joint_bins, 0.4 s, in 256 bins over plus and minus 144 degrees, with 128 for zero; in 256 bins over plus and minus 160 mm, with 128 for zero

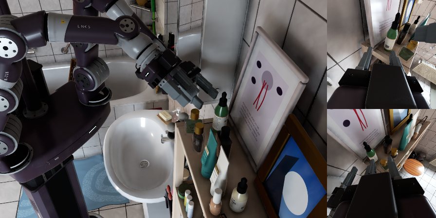R joints -45 19 -8 87 -52 46 68, 525 90 1580, 84 2 -55, 3 -100 0, 36. L joints 9 1 1 131 -41 -33 27, 531 184 1512, 94 -21 -26, -23 -97 -4, 52. Torso joints 989. Camera 815 -446 2066, -42 62 -66, 83 56 0

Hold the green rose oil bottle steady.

126 134 128 121 118 128 135 98 131 135 129 123 116 115 134 141 128
